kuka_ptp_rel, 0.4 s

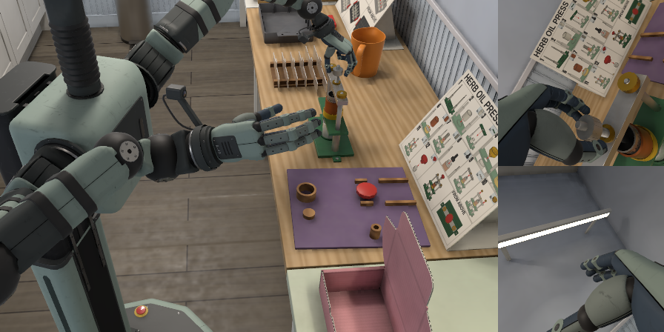R joints 143 60 73 140 37 62 31, 474 -133 605, 70 70 11, 61 -67 42, 81, tips 13 -10 103, 18 89 104, 3 90 105, -11 90 102. L joints 140 43 -47 69 -43 -25 -30, 462 614 242, 0 0 -100, -100 0 0, 36, tips 13 -15 105, 20 -64 106, 5 -64 105, -8 -34 56. Torso joints 784. Base. Camera 584 -730 1032, -21 73 -65, 96 27 -1

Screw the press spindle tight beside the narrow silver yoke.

R: PTP_REL {A1 0.06, A2 -0.03, A3 0.02, A4 0.02, A5 0.14, A6 -0.01, A7 0.15}
L: PTP_REL {A1 1.68, A2 -11.93, A3 0.11, A4 15.65, A5 19.70, A6 14.32, A7 20.71}
L: GRIP(34.9)
